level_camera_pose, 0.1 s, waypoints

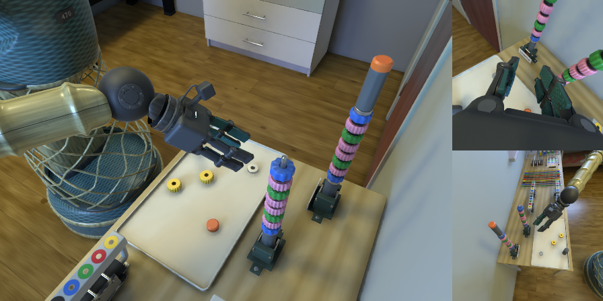R 14 457 403, 77 64 5, 7 0 -100, 43. Camera 663, -1 75 66, 100 2 0
R503614351577564505507500400043

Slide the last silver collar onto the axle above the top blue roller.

R506624359577564503504500400043
